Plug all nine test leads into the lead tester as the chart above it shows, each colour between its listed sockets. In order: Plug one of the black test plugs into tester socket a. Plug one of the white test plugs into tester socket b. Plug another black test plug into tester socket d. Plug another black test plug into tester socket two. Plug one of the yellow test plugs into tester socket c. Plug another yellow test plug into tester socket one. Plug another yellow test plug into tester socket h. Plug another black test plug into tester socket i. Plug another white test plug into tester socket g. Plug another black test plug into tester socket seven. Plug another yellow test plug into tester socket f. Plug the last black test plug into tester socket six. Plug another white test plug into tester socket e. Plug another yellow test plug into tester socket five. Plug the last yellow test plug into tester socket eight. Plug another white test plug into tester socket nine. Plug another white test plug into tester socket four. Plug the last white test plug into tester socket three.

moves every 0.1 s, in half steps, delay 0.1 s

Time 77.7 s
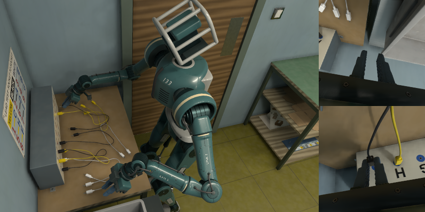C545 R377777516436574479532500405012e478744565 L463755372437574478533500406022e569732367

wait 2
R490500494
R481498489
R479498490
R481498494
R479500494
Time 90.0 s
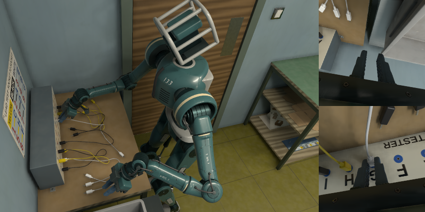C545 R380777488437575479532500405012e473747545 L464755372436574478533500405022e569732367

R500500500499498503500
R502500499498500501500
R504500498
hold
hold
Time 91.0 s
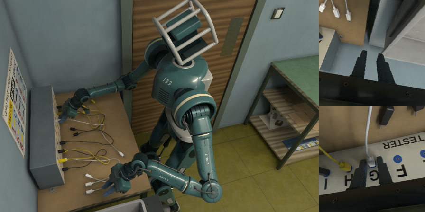C545 R380777488437574478532500405022e474748546 L464755372437574478533500406022e569732367

R516456505
R518450505
R511474504
hold
hold
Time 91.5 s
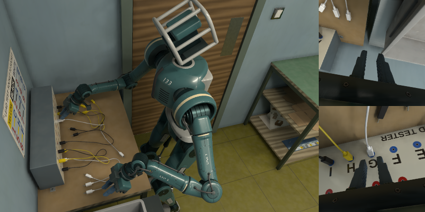C545 R383770489437574478532500405022e474747548 L463755372437574478533500406022e569732367

hold
R521498497500508500500
R542500495500520500500
R548508490500528500500
R541514484500530500500
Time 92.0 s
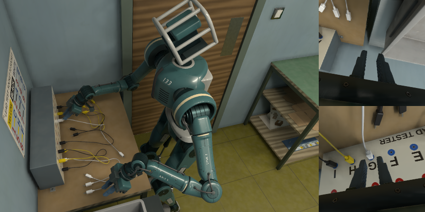C545 R390770488435574486520500402022e478751545 L464755372437574478533500406022e569732367

R538518481502530499500
R536522482502530499500
R531534485501526502500
R523544489501520502500
R515532495500512500500
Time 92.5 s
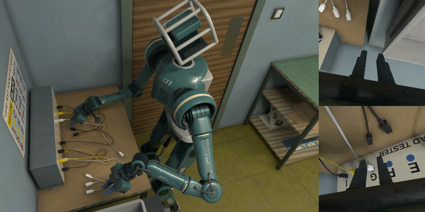C545 R398778483433574503496500400022e485755536 L464755372437574478533500406022e569732367

R505512497
hold
hold
R489526501502506499500
R480550501502514499500
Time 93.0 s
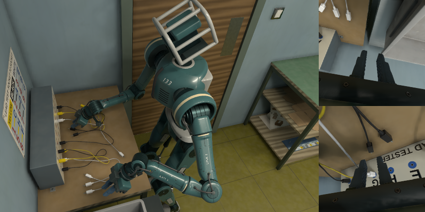C545 R398782483433574505492500400022e486755534 L464755372437574478533500406022e569732367

R485552501
R494538501
R501522502
hold
R502508499500500500478
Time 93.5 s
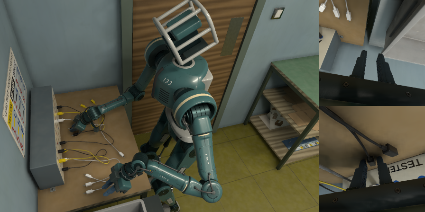C545 R396789483433574508488500401022e486755532 L464755372437574478533500405022e569732367

hold
hold
hold
hold
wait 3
R501468506e488494508
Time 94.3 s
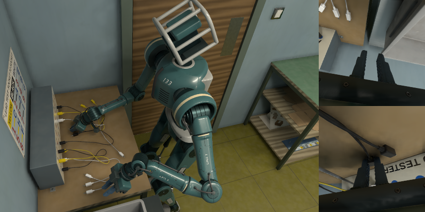C545 R396789482433574507488499401012e486755532 L464755372437574478533500406022e569732367

R498428510503496496500
R493400512500484500500
R492402520500472500500
R490410525499464498500
R486418527499462498500
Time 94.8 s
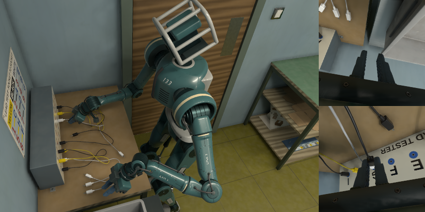C545 R395770486433574499502500400012e481752540 L464755372437574478533500405022e569732367

R484424526500460500500
R479436521500462500500
R466474508500474500500
R454514493500488500500
R466522490500496500500
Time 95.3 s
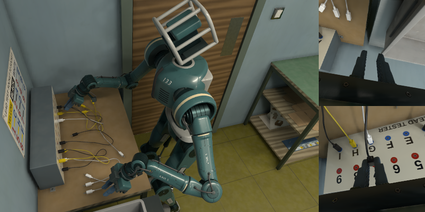C545 R389756491437575479532500405012e473747548 L464755372437574478533500405022e569732367

hold
hold
hold
hold
hold
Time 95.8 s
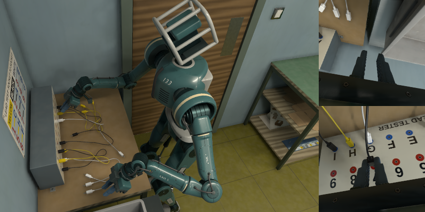C545 R386758490437574479532500405012e473747547 L464755372437574478533500406022e569732367

R495502498
R487502495
R484502495
R484500495
R481500494
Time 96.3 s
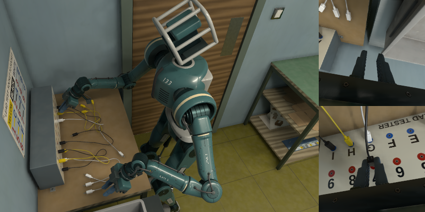C545 R383758489437575479532501405012e471746546 L463755372437574478533500406022e569732367

R476498492
R468500489497500504500
R465500488496500506500
R471500490
hold
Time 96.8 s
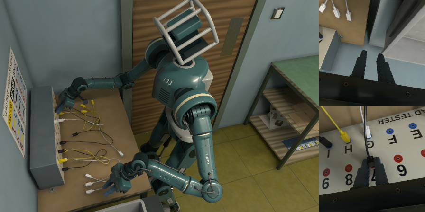C545 R380758488437575479532500405012e469744543 L464755372436574478533500405022e569732367

hold
hold
hold
R491500495498500505500
R503500501499500503500
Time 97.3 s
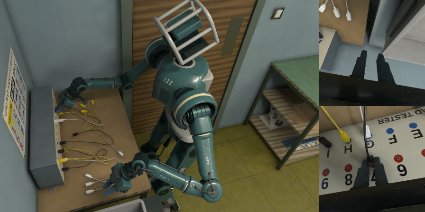C545 R379758488437575479532501405012e469744543 L464755372437574478533500406022e569732367

R504500500
hold
hold
hold
R503500501499498498510
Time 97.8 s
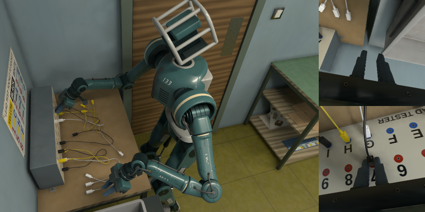C545 R379759488436574479532500405012e469745544 L463755372437574478533500406022e569732367

hold
R503500501500500500500
hold
R502496499
R511470504
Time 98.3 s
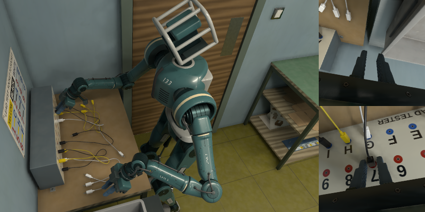C545 R380758488437574478533500406022e470745544 L464755372437574478533500406022e569732367

R517448507e488490512
R514460506
hold
R500500500
hold
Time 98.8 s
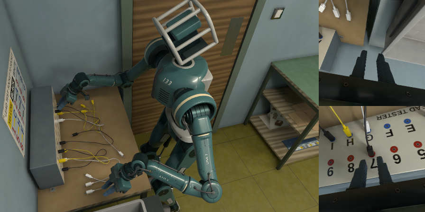C545 R383751489437574478533500405022e468744546 L463755372437574478533500406022e569732367

R504500505500504500500
R527506531500518500500
R549516563502536499500
R558530585502550499500
R555538593501558502500
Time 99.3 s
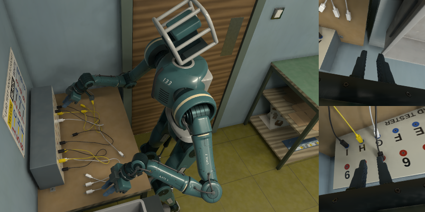C545 R391754500434575493511500401022e476748550 L464755372437574478533500405022e569732367

R552544597501562502500
R554544596502564499500
R554544596502562499500
R556544595503562501500
R558546596503564501500
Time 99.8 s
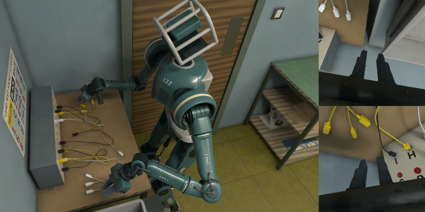C545 R405766525440574530456500410022e492755553 L463755372437574478533500405022e569732367

R557546590500560500500
R548556575500550500500e542510504
R535560554502536499500e533506504
R519540529502520499500
hold
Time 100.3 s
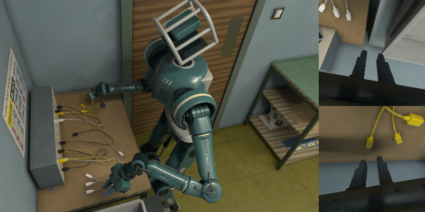C545 R416779542456574550425500434022e502758554 L463755372437574478533500405022e569732367

hold
hold
R497510499500514500500
R496518500500526500500
R495520498501532502500
R496520500501532502500
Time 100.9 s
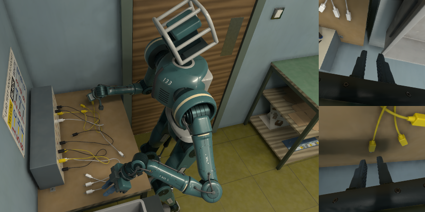C545 R415782542463574555417500444022e499758547 L464755372437574478533500406022e569732367

R496524497500532500500
R496528497500528500500
R497530499500516500500
R500528500500506500500
R500518500
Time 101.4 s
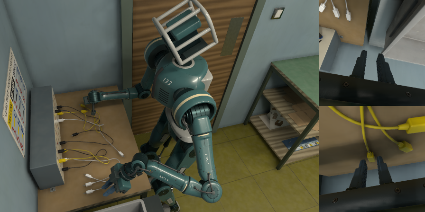C545 R414789542476574563407500464022e495758540 L463755372437574478533500406022e569732367

hold
hold
R500504500500498500478
hold
hold
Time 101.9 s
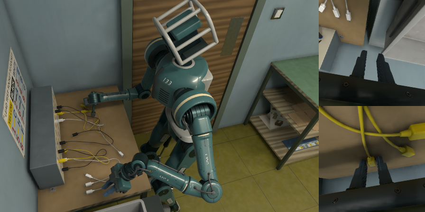C545 R414790542475574563407499463013e495758540 L464755372437574478533500406022e569732367

hold
R504504503499500498500
hold
hold
hold
R502468499
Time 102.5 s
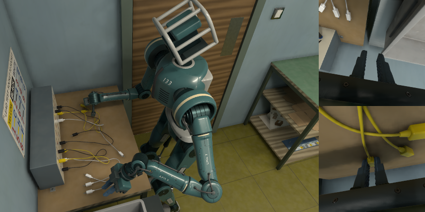C545 R414790542475574562407499463012e495758540 L464755372437574478533500406022e569732367

R499432494501496497500e485496510
R493410472500478500500e484494508
R491412449499460498500e498500487
R489418432499448498500e509504464
R486424422500440500500e505502473
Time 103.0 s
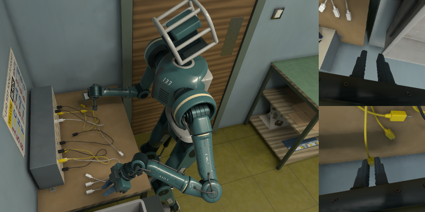C545 R412769532461575554419500441012e494758538 L463755372437574478533499406022e569732367

R484436417500438500500
R480450414500436500500
R479470412500436500500
R477486409498436501500
R475508408498436501500
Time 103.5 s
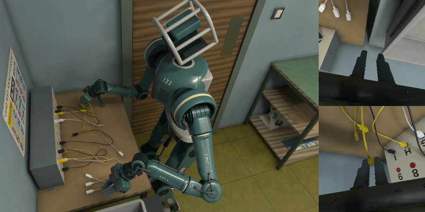C545 R408758509437574524465501406012e491757537 L464755372437574478533500406022e569732367

R471526405497436499500
R469542406497436499500
R468552407498438501500
R467558414498444501500
R462556427497454499500
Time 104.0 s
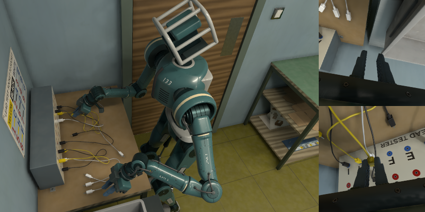C545 R400768484434574487521501402012e487756540 L464755372437574478533500406022e569732367

R457550450499472498500
R457544472
R474528488
hold
hold
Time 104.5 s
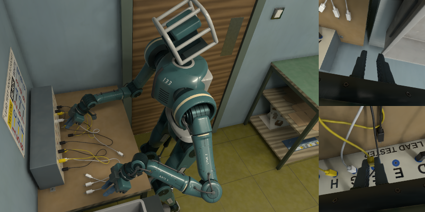C545 R392777477437574479533500405012e482753537 L463755372437574478533500406022e569732367

hold
R487502497
R479502493
R478502491
R483502493
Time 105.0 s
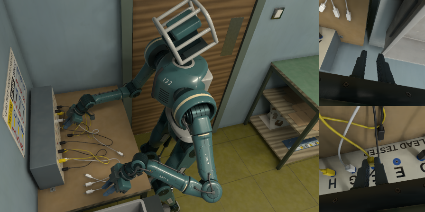C545 R388777476437574479532500405012e480752535 L463755372437574478533500406022e569732367

R480500492
R473500491
R468502489497500504500
R465502488496500506500
R471500490
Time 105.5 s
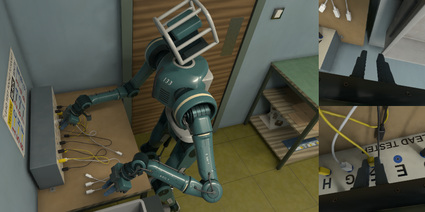C545 R385777475437574479532500405012e477751533 L464755372436574478533500405022e569732367

hold
hold
hold
hold
R487500495498498505500
R500502500499498503500e501502511
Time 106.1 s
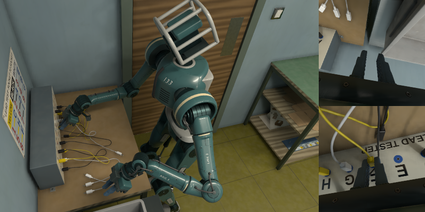C545 R384777475437575478532500405012e477750533 L464755372437574478533500406022e569732367

R502502499
R502502499
R502502499500500500500
hold
hold
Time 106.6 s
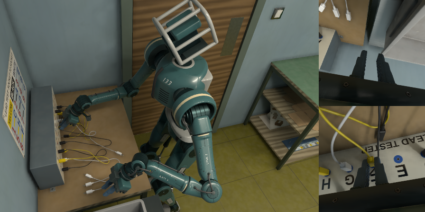C545 R384777475436574478532500405012e477751534 L463755372437574478533500406022e569732367

R502502499500500500510
hold
hold
hold
R500496500
R509472505
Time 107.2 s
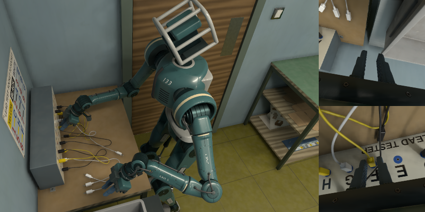C545 R385777475436574478532500405021e477751534 L464755372437574478533500406022e569732367

R517450507
R514460506
hold
hold
hold
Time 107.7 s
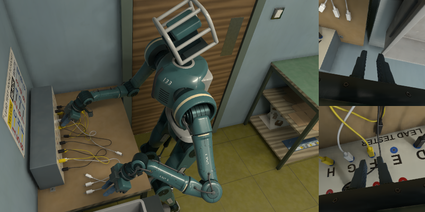C545 R388770476436574478533500405022e477751535 L464755372437574478533500406022e569732367

hold
R524486508
R547474515500502500500
R561478510500508500500
R563492500500516500500
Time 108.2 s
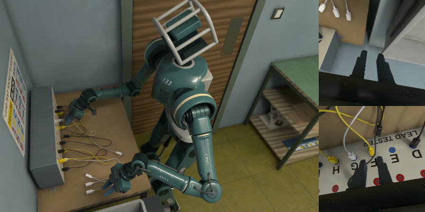C545 R396766478436574480530500405022e482753538 L464755372437574478533500405022e569732367

R564504491500522500500
R560510486502524499500
R537508489502516499500
R513504496500508500500
hold
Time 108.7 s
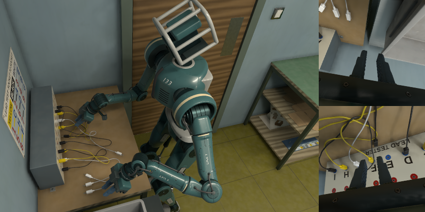C545 R407768476434574490515500401022e490757533 L464755372437574478533500406022e569732367

hold
R477512485500504500500
R456526468502510499500
R448534461502512499500
R452534466500510500500
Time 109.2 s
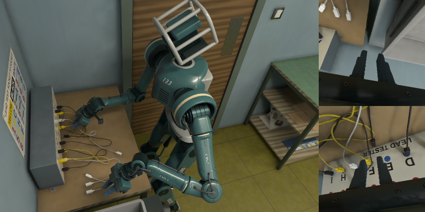C545 R400772471434574494509501400022e486755526 L463755372437574478533500406022e569732367

R457540476500508500500
R465542488
R479528494
R493510499
hold
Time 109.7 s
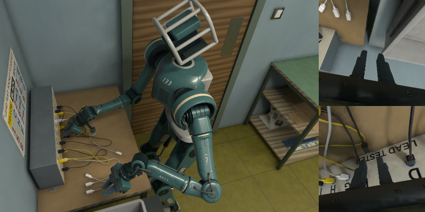C545 R392780467433575497506501400022e482752521 L464755372437574478533500406022e569732367

hold
R490518498498500501500
R484534499
R487534506
R494526514
R498528514
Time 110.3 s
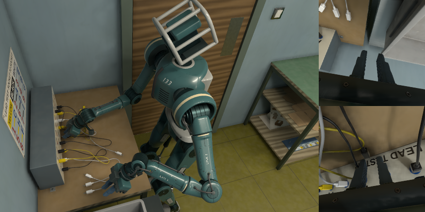C545 R390785468433574496506500400022e482752522 L463755372437574478533500406022e569732367

R501530506
R502532504501500497478
R502530499500500496500
hold
R500508500
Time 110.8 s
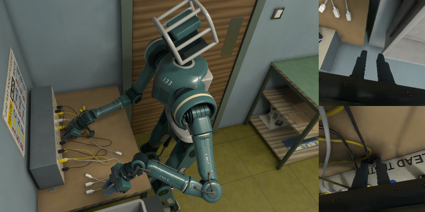C545 R390789469433574496505500400016e483753522 L464755372437574478533500406022e569732367

hold
hold
R500504500500500500510e495498507
R500500500500500500506e496498506
hold
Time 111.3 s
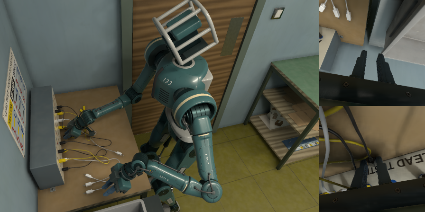C545 R390789469433574496505500400022e482752523 L464755372437574478533500405022e569732367

hold
hold
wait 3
R500500500500500500478
hold
hold
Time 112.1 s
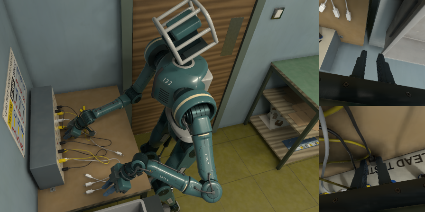C545 R390789469433574496505500400013e482752523 L464755372437574478533500406022e569732367

hold
hold
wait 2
R521482503
R539460503
R536432505500496500500
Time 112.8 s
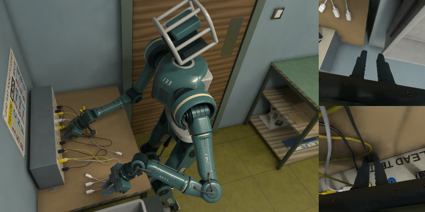C545 R394785469433574496506499400012e485754524 L463755372437574478533500405022e569732367

R520410508500492500500
R516400519500484500500
R513400527500478500500
R500406536501470497500e466488548
R479418539501468497500e453478550
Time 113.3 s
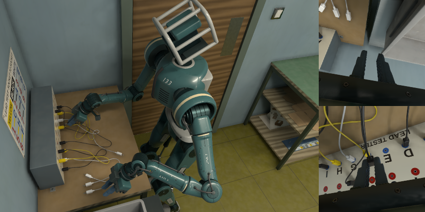C545 R398761475434574485522500402012e482753532 L464755372437574478533500405022e569732367

R460464522500478500500
R453508501500490500500
R468520494
R487508497
hold
